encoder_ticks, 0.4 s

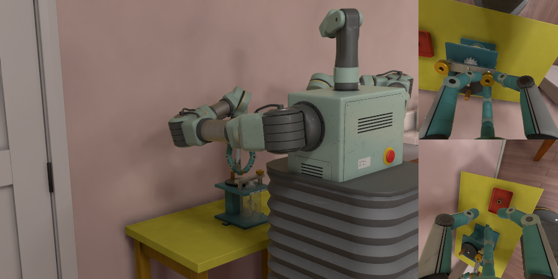R joints 102 67 -94 130 -139 106 48, 453 -339 247, 38 -11 -92, -87 30 -39, 39, tips 0 -28 147, 24 13 146, -24 14 146. L joints 83 7 -77 91 -142 127 167, 475 -35 198, 0 0 -100, -64 77 0, 22, tips 0 18 146, 16 -12 146, -15 -11 146. Torso joints 397. Base. Camera -829 1146 661, 76 -62 -20, -63 -77 -3
3204,2815,974,3529,463,3256,2594,39,0,-28,147,24,13,146,-24,14,146,2990,2131,1171,3083,429,3495,3947,22,0,18,146,16,-12,146,-15,-11,146,397,0,0,2048

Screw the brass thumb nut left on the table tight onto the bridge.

3204,2823,974,3533,457,3254,2593,40,0,-28,147,24,14,146,-23,14,146,2990,2131,1171,3084,429,3495,3947,7,0,11,143,5,-8,141,-4,-7,140,397,0,0,2048
